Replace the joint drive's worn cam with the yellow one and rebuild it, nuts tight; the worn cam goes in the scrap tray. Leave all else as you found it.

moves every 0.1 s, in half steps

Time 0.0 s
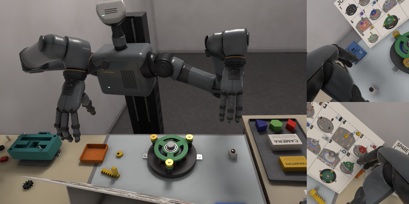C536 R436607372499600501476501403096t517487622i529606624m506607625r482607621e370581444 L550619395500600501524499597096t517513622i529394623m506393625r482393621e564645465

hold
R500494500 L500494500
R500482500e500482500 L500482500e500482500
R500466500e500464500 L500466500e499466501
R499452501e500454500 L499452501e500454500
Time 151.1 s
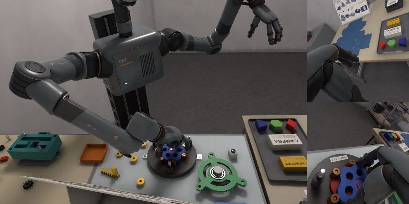C536 R499657388496600506585501553053t516502625i529602625m506540565r483597623e405569380 L609599486499600500446499584096t517513622i529394623m506393625r482393621e568625545

R499484501
hold
R500498500
hold
hold
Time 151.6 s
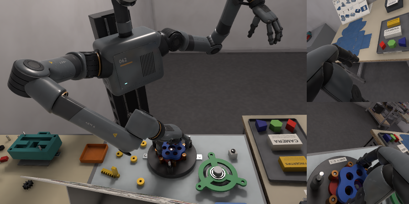C536 R499655388496600506585501553053t517502625i529602625m506540565r483597623e405568381 L609598486499600500446499584096t517513622i529394623m506393625r482393621e568625545

hold
hold
R500494500
R500474500
R504450502500498500500
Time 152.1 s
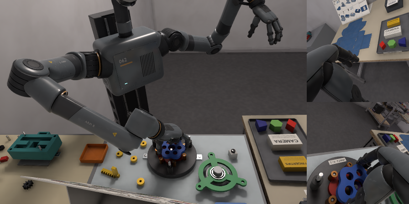C536 R499653388496600506585501553053t517502625i529602625m506540565r483597623e404567381 L609599486499600500446499584096t517513622i529394623m506393625r482393621e568625545

R527440508500494500500
R552444512500490500500
R578466520500486500500
R595488524500484500500
R602500525500482500500
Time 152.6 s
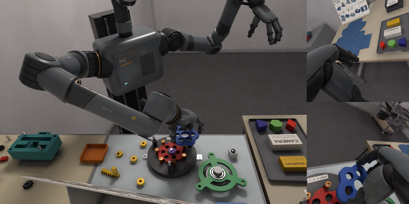C536 R514642392495600505579501561053t517502625i529602625m506540565r483597623e418564381 L609598486499600500446499584096t517513622i529394623m506393625r482393621e568625545

R602500525500484500500
R601504527499484499500e606520508
R594516525499484499500e603528514
R570544517499488499500e577540510
R541572509499492499500e552550503
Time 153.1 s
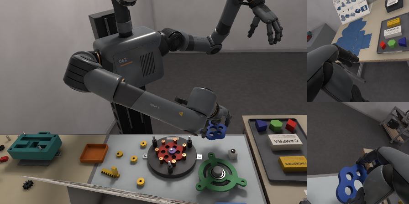C536 R539646399494600504569501573053t517502625i529602625m506540565r483597623e445571383 L609599486499600500446499584096t517513622i529394623m506393625r482393621e568625545

R515582502e528548498
R501576499500498497500
R499560499
R499544499
R500524500
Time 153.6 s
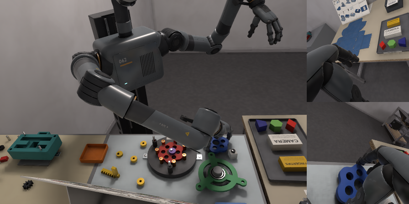C536 R541664399495600505567500574053t517502625i529602625m506540565r483597623e450582383 L609598486499600500446499584096t517513622i529394623m506393625r482393621e568625545

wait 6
R499500499
hold
hold
hold
Rt498500501i501508497r500504500
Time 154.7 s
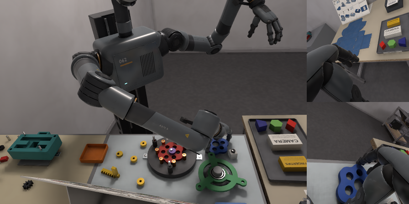C536 R541665399495600504567500574053t517502625i529602625m506540565r483597623e450583382 L609598486499600500446499584096t517513622i529394623m506393625r482393621e568625545

Rt498503501
Ri501508497r500504499
R500502500t498497499r500504499
Rt497494499i500499500r500502500
Rt497492498r500500501
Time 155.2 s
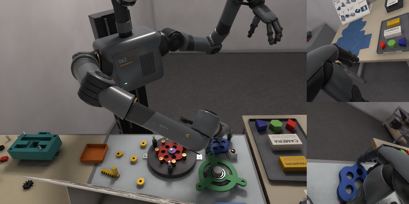C536 R541665399495600504567500574059t514499625i529609622m506540565r482604622e450583383 L609598486499600500446499584096t517513622i529394623m506393625r482393621e568625545

Rt498492498i500498501
Rt499493498i500497501
Rt499498499r500499500
Rt500502500i500499500r500498500
Rt500504501i500499501
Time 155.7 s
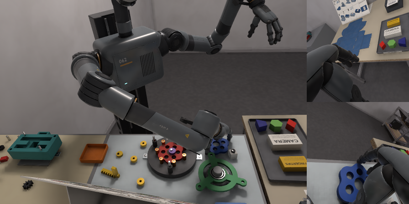C536 R541665399495600504567500574062t513494623i529607623m506540565r482602623e450583382 L609598486499600500446499584096t517513622i529394623m506393625r482393621e568625545

Rt500504501i500498501r500498500
R500496500i500501500
R500476500
R499454501i500503499r500501500
R499432501t500499500r500502500
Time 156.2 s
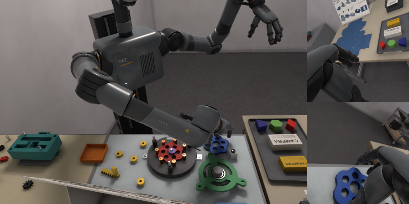C536 R541659399495600504567500574060t513497624i529608623m506540565r483602623e449580383 L609599486499600500446499584096t517513622i529394623m506393625r482393621e568625545

R499420501t500497499r500502499
R500424500t500496499r500502499
R500442500t500496499
R500468500r500501499
Rt500498500
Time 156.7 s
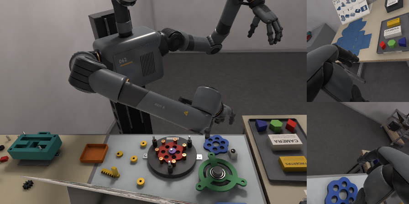C536 R541644399495600504567500574065t513492623i529608623m506540565r482604621e447571384 L609598486499600500446499584096t517513622i529394623m506393625r482393621e568625545

hold
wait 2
Rt500499500m500500501r500499500
Rt502498500i500499501m500501503r502481500
Rt504497499i500498501m500502507r504450486
Rt504496499i500497501m500502507r504443461
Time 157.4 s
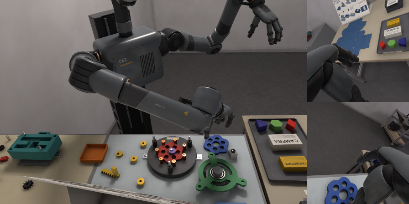C536 R541644399495600504567500574068t515490622i529607623m506541569r486567615e447571384 L609598486499600500446499584096t517513622i529394623m506393625r482393621e568625545

Rm500501505r503460449
Rm500502504r501485462
hold
Rr500500494
hold
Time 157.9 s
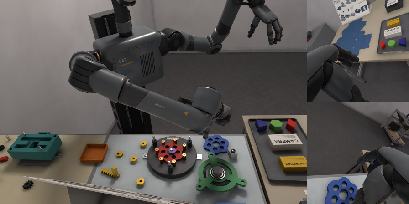C536 R541644399495600504567500574071t517487622i529605624m506544575r487540567e447571384 L609598486499600500446499584096t517513622i529394623m506393625r482393621e568625545

R500498500500498500500t500507502i499495501
R490494498500486500500t500514502i499488501
R475488493499472499500t500516499i499485499
R450488487497458497500t500513495i499487495
R424494480497448497500t500511489i499488488
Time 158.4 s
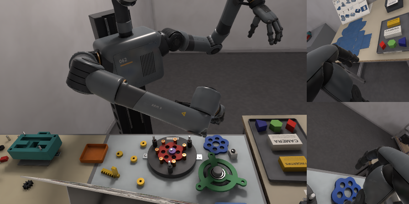C536 R534642396496600502547500588043t517506620i527586621m506544575r487540566e445571383 L609599486499600500446499584096t517513622i529394623m506393625r482393621e568625545

R410500477499442499500t500512486i499488486
R408502477499440499500t500511489i499490490
R406502475499438499500t500503498i500501500e468490494
R408502477499438499500t500501500i500499499m500500499r500500499
R416518480500442500500t500503499i500501500m500500501r500500501
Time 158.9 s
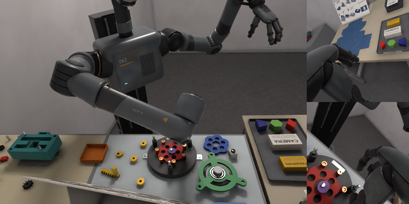C536 R509642389500600499493501600028t517516610i527577611m506544574r487540566e435570380 L609599486499600500446499584096t517513622i529394623m506393625r482393621e568625545

R429542482500448500500t501505497i500498498m500500499r500500499
R454554485500462500500t501508497i500496499m500500497r500500497
R479552492500478500500t501508498i500494498r500500497
R494534500500490503500t500507498i499493497m500500497r500500497
Rt499496501i500499500m500500503r500500503
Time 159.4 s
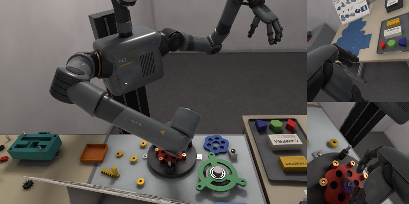C536 R501653387500600500469500595014t518526606i526570608m506544571r487540563e433575379 L609599486499600500446499584096t517513622i529394623m506393625r482393621e568625545

Rt499495501
hold
R500500500
R500512497
R499528493
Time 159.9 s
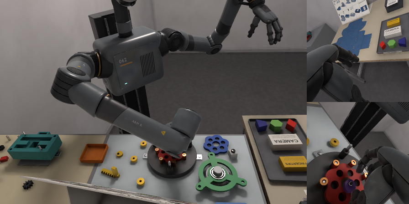C536 R501655387500600500469500595020t517521607i526572609m506544575r487540567e434575379 L609598486499600500446499584096t517513622i529394623m506393625r482393621e568625545

R497536494
R500536497
R500524500
R500510500
R499502501499500499500
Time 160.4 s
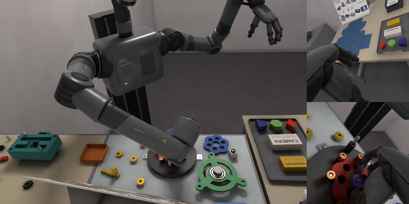C536 R501661386500600500469500595020t517521607i526572609m506544575r487540567e435579378 L609598486499600500446499584096t517513622i529394623m506393625r482393621e568625545

hold
hold
Rt500501500i500499500
Rt500505500i499495500
hold
Ri499495500
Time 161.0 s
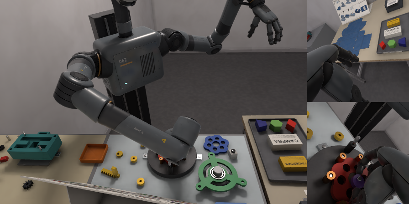C536 R501661386500600500469500595014t517525607i526568609m506544575r487540567e435579378 L609598486499600500446499584096t517513622i529394623m506393625r482393621e568625545

Ri500501500
Rt500497500i500499499
Rt501499500i500497499m500500499r500500499
Rt501503499i500493498m500500497r500500497
Rt501507498i499491497
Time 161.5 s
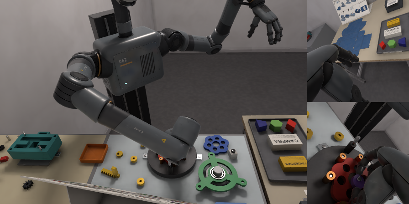C536 R501661386500600500469500595012t518525607i526565608m506544573r487541565e435579378 L609598486499600500446499584096t517513622i529394623m506393625r482393621e568625545

Rt500507498m500500497r500500497
Rt500507499i499493498m500500497r500500497
Rt501506499m500500497r500500497
Rm500500497r500500497
R501500499t501506498m500500497r500500497
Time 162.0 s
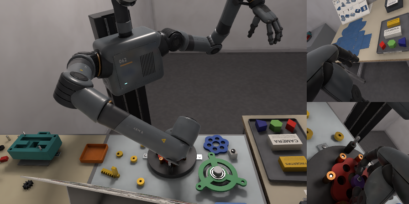C536 R501661386500600500469500595011t517527607i526564609m506544568r487541560e435579378 L609598486499600500446499584096t517513622i529394623m506393625r482393621e568625545

Rm500500497
R500492500t501506498i499492496m500500497r500501497
R500482500
R500476500m500501498
R500476500m500501498r500501499
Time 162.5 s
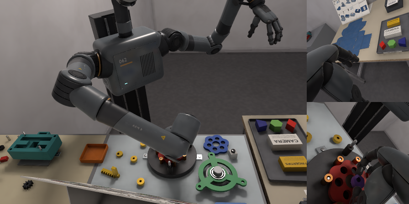C536 R501657386500600500469500595011t517527607i526564609m506544564r487542557e434577378 L609598486499600500446499584096t517513622i529394623m506393625r482393621e568625545

R500484500
hold
hold
R497470500500496500500
R490440498500492500500
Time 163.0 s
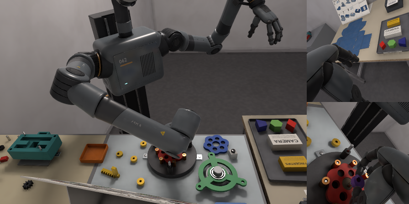C536 R501652386500600500468501595011t517527607i526564609m506545563r486542556e433575378 L609599486499600500446499584096t517513622i529394623m506393625r482393621e568625545

R465430492500486500500e469458507
R437440488501478501500e452458507
R412464481501472501500e439470505
R396488476500468500500
R391500476500468500500
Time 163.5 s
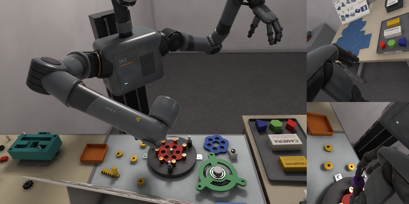C536 R480641381501600500447501585011t517527607i526564609m506545563r486542556e419567380 L609599486499600500446499584096t517513622i529394623m506393625r482393621e568625545

R392502477500468503500
R395514478500468503500
R405532479500468503500
R434562485500476503500e472512502
R465588492500486503500e503520492
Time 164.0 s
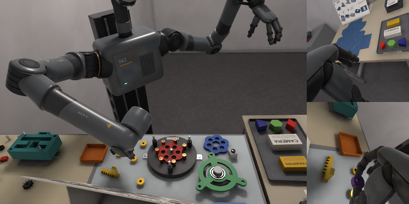C536 R458651376501600500427501568011t517527607i526564609m506545563r486542556e403567382 L608598486499600500446499584096t517513622i529394623m506393625r482393621e568625545

R487592495500492503500
R497582497
R500564500
R499546501
R499524501
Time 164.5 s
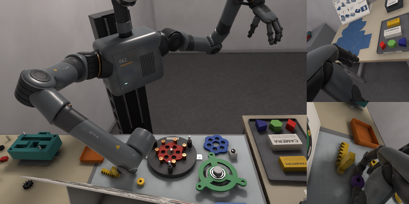C536 R457669376500600500426500567011t517527607i526564609m506545563r486542556e408575378 L609598486499600500446499584096t517513622i529394623m506393625r482393621e568625545

hold
R500502500
hold
Rt502504499i500494498
Rt501501499i500498499
Rt500499500i500501500
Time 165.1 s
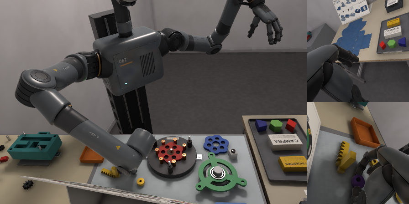C536 R457669376500600500426500567011t517527607i526565609m506545563r486542556e408575378 L609599486499600500446499584096t517513622i529394623m506393625r482393621e568625545

Rt499499500i500501500
Rt499498500i500502500
Rt500497500i500503500
Rt500494500i500507500m500500502r500499502
Ri501507501m500499506r500499505
Rt501498500i501507501m500498507r500499505
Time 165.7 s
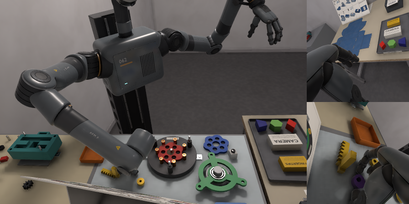C536 R457669376500600500426500567020t517521607i526571608m506544566r487541559e408575378 L609598486499600500446499584096t517513622i529394623m506393625r482393621e568625545

Rm500499507r500499506
Rm500500506r500499505
Ri500502501r500499504
R500498500
R499480501r500500501
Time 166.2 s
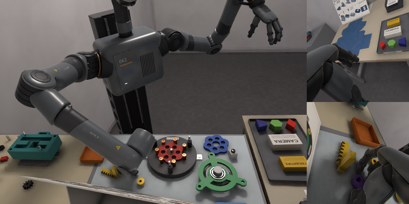C536 R457669376500600500426500567021t518521607i526574609m506543574r487540566e408575378 L609598486499600500446499584096t517513622i529394623m506393625r482393621e568625545

R499456501i500500501
R500428500i500498500r500500501
R500412500
R501420501e482466516
R500438500i500499500e490472512
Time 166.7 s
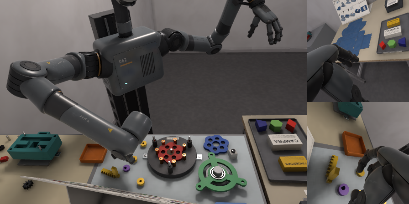C536 R457651376500600500426501567021t518521607i526573609m506543574r487540567e403568382 L609598486499600500446499584096t517513622i529394623m506393625r482393621e568625545

R500468500
R500490500
hold
hold
R500488500
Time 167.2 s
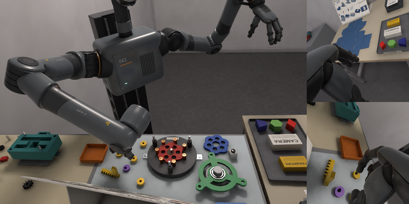C536 R457646376500600500426500567020t518521607i526572609m506543574r487540567e402566382 L609598486499600500446499584096t517513622i529394623m506393625r482393621e568625545

R500478500
R499482501
hold
hold
hold
Rt502494510i499492503m500498492r500499506
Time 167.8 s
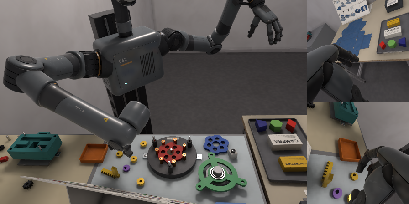C536 R457643376500600500426500567020t518521607i526572609m506543574r487540567e401565383 L609598486499600500446499584096t517513622i529394623m506393625r482393621e568625545

Rt503494509i500494503r500502510
R500500500t502492508i499493502m500497492r500503510
Rt500491506i500502504r500504510
Rt499492505i500504504r500505510
Rt499492504i500505504r500506510
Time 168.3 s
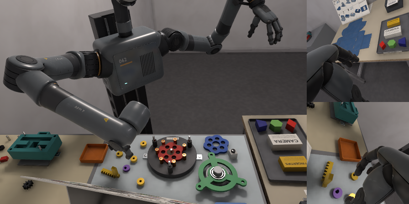C536 R457643376500600500426500567029t519509620i526568615m506540565r487543582e401565383 L609598486499600500446499584096t517513622i529394623m506393625r482393621e568625545

Rt499493503i500505503r500507510
Rt499493502i500505503r499508509
Rt499493502i500505503r499509509
Rt499492501i500505503r499510508
Rt499492500i500505503r499511508
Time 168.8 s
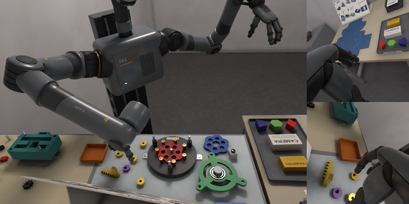C536 R457643376500600500426500567045t517497624i526576620m506540565r486556597e401565383 L609598486499600500446499584096t517513622i529394623m506393625r482393621e568625545

Rt499494499i500505502r499512507
R503498500500496500500i501505502r499513506
R520492504500484500500i500505502r499510505
R544486509497472500500t500499500i500505502r499507504
R572488516496462501500i500505501r500505504
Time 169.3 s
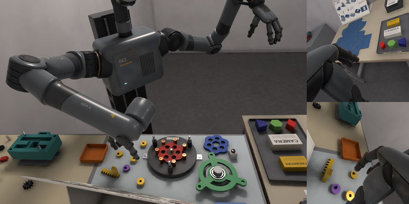C536 R461642377500600499419501558055t517491623i527585624m506540565r485573607e406564382 L608598486499600500446499584096t517513622i529394623m506393625r482393621e568625545

R594496519494456503500i500506501r500504504
R604500521494454503500i500506501r500504504e610492499
R602500522496454501500i500506500r500504503e609492508
R600498522496454501500i500506500r500505503
R595500521494454500500i500506500r500505503
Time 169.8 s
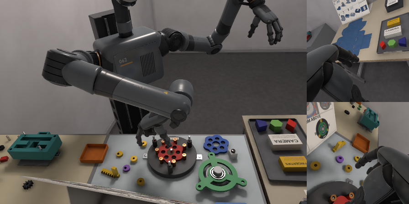C536 R487641382499600496402500519060t517491623i528594625m506540565r484580613e434563383 L609599486499600500446499584096t517513622i529394623m506393625r482393621e568625545

R572512516496462498500i500505500r500505503
R541524509496472498500i500505499r500504503
R518518502497484497500i500506499r500505503
Rr500505502
Ri500505499r500506502
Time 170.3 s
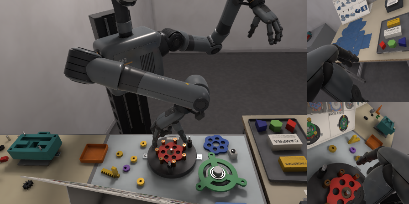C536 R498645384501600493400501497065t517491623i529604624m506540565r484589618e445564385 L609598486499600500446499584096t517513622i529394623m506393625r482393621e568625545

R499500501500500500500i500505498r500506502
hold
Rr500506501
R499500499r499506501
Rr499506501
